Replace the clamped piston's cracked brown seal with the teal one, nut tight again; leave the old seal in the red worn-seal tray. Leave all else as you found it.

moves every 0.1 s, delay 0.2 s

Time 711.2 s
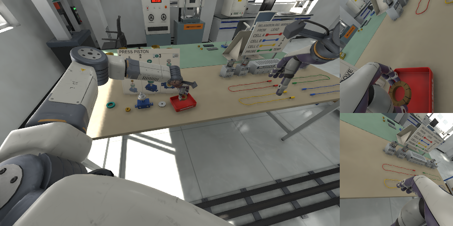C549 R595558340500600500538500593096t515488623i521606624m504606625r487607622l472604602e626552258 L520620394500600500447500415049t515485624i524422625m506422625r490458556l478459551e435545342 E522549

L500529500
L500525500e505510501
L500518500
L500511500t501488499i499507500m500506499r500499500
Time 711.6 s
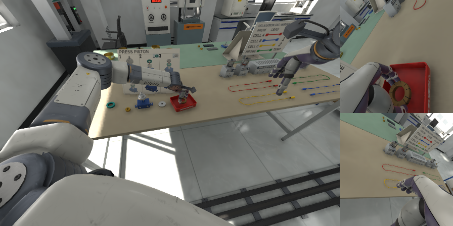C549 R595558340500600500538500593096t515488623i521606624m504606625r487607622l472604602e626552257 L520629394500600500447500415049t515485624i524422625m506421625r490458556l478459551e436549342 E522549

Lt500496500i500502500m500502500
Lt500501500i500499500m500499500r500501500
L500500500t500503500i500497500m500497500r500501500
Lt500504500i500495500m500495500
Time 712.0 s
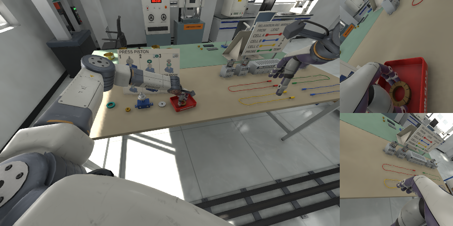C549 R595558340500600500538500593096t515488623i521606624m504606625r487607622l472604602e626552258 L520633394500600500447500415050t515486624i524422626m506421625r490458556l478459551e437551343 E522549

Lt500506500i500494500m500494500r500500503l500500503
Lt500504500i500496500m500496500r500501503l500501503
Lt500501500r500501507l501502506
Ll500501503
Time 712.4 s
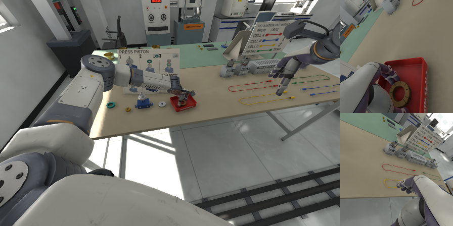C549 R595558340500600500538500593096t515488623i521606624m504606625r487607622l472604602e626552258 L520633394500600500447500415061t515491624i524415626m506415625r490459558l478459552e437552343 E522549

Lr500500503l500500503
Lr500500502l500500502
Lr500500502
Lr500500502
Ll501500501
L500490500500499500500t500505500i500495500m500495500r500500501
